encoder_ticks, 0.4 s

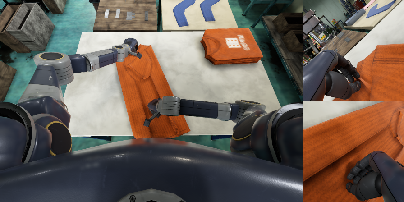R joints 47 40 -122 118 19 -79 46, 253 -27 818, -22 -18 -96, 74 61 -29, 4, tips 15 37 124, 21 56 125, 4 56 125, -12 57 122, -28 59 109. L joints 21 66 -111 46 -2 -14 95, 716 111 819, 37 -9 -93, -89 25 -38, 4, tips 16 -37 124, 21 -57 126, 4 -57 125, -13 -57 122, -28 -59 109. Torso joints 618. Base. Head 0 69. Camera 88 0 1453, 36 0 -93, 0 -100 0
2578,2506,661,3390,2263,1150,2571,4,15,37,124,21,56,125,4,56,125,-12,57,122,-28,59,109,2283,2797,788,2574,2027,1892,3125,4,16,-37,124,21,-57,126,4,-57,125,-13,-57,122,-28,-59,109,618,0,0,2048,2048,2830

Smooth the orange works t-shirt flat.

2530,2447,698,3367,2223,1097,2616,8,15,38,124,22,62,127,4,58,125,-12,57,122,-28,59,109,2203,2779,833,2487,2004,1959,3112,8,17,-33,125,21,-57,126,4,-57,125,-13,-58,122,-28,-59,109,617,0,0,2048,2048,2830
